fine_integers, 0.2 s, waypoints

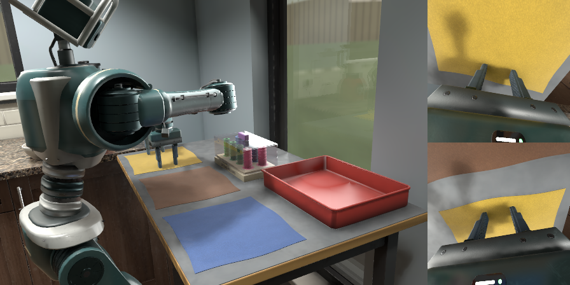R 349 83 13, 0 0 -100, -96 29 0, 48. L 407 261 14, 1 1 -100, -96 29 -1, 49. Base. Camera -274 -924 406, 62 74 -27, 75 -66 -6
34857,8338,1340,-18736,25214,-24,4828,40660,26117,1358,-18592,25168,-36,4941,0,0,0

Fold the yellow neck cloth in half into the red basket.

34998,8335,1141,-18625,25293,-22,3828,40591,26189,1158,-18592,25167,-38,3941,17,23,-1
